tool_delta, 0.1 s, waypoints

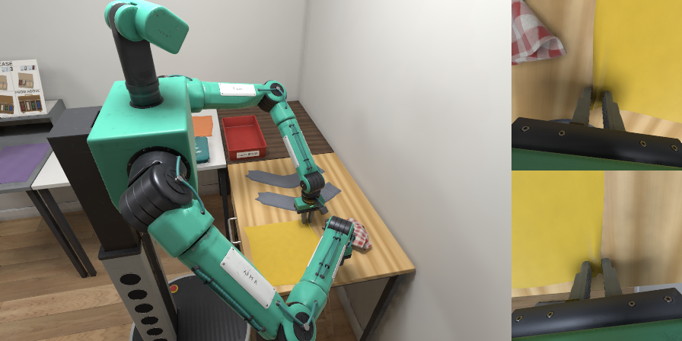R 255 925 615, -1 100 -1, 97 1 24, 17. L 207 925 847, 0 100 1, -97 0 -23, 17. Base. Camera 1739, 0 62 79, 100 1 0

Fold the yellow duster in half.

R500494504500500500488 L501506502500500500489 B500500501
